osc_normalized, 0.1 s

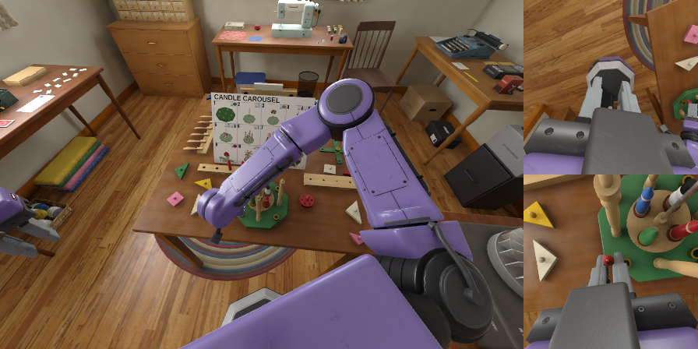R 445 -64 850, 45 -23 -86, -47 -88 -1, 11. L 402 329 1049, 0 0 -100, 50 -87 0, 27. Base. Camera 119 -29 1426, 56 -24 -79, -39 -92 0

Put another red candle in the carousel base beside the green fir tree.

[-0.020, -0.008, -0.003, -0.002, -0.002, -0.014, 0.86, 0.000, 0.000, 0.000, 0.000, 0.000, 0.000, 0.43, 0.000, 0.000, 0.000]
